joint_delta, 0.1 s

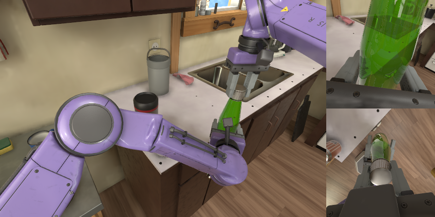R joints 135 10 50 49 97 125 152, 583 -137 1175, 0 0 -100, 20 -98 0, 38. L joints 123 -12 53 90 13 78 103, 601 -140 1023, 97 -17 -17, -17 -98 -1, 68. Torso joints 692. Camera 137 13 1423, 79 13 -60, 16 -99 0

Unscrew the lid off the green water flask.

R500500501498498502458462 L500502500502497501505490
